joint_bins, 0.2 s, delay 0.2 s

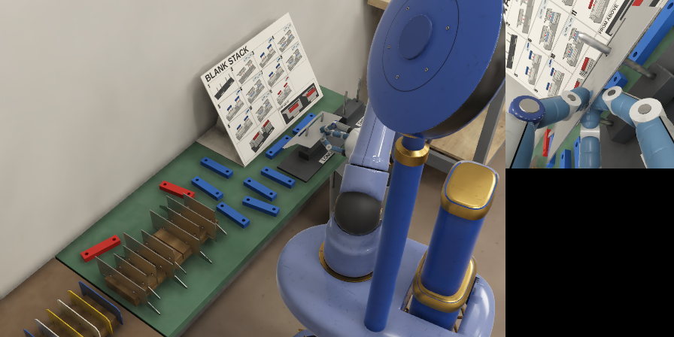R joints 80 43 -13 133 100 90 5, 292 -357 95, 98 -17 -14, -14 1 -99, 0, tips 0 -8 146, 5 4 145, -5 4 145. Torso joints 517. Base. Camera -226 1026 1379, 34 -63 -70, -88 -47 -1

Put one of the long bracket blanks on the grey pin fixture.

129 140 130 123 130 130 121 66 128 128 128 128 128 128 128 128 128 128 128 128 128
